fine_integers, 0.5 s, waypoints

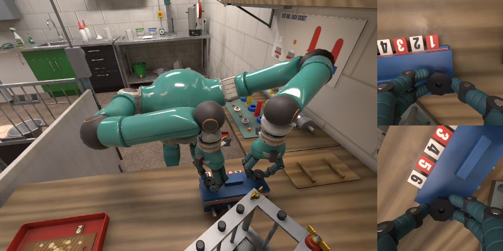R 485 36 101, 1 2 -100, 82 57 2, 26, tips 0 -22 145, 12 20 147, -12 22 147. L 488 198 100, -1 0 -100, 16 99 0, 27, tips 0 22 145, 12 -23 146, -12 -21 146. Base. Camera 797 -46 552, -80 8 -60, 13 99 -5
48484,3633,10098,-14595,-27803,-283,2597,0,-2169,14504,1151,2028,14658,-1151,2248,14655,48843,19805,10039,-2567,-31192,55,2699,0,2198,14451,1152,-2276,14641,-1152,-2144,14619,0,0,0

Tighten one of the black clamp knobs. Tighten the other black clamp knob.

48434,3791,10086,-27616,-14789,-33,1147,0,-1179,14200,1151,1193,14442,-1151,1265,14368,49010,19647,10042,-19580,-24543,82,1221,0,1419,14253,1152,-1382,14440,-1152,-1344,14419,2,5,0
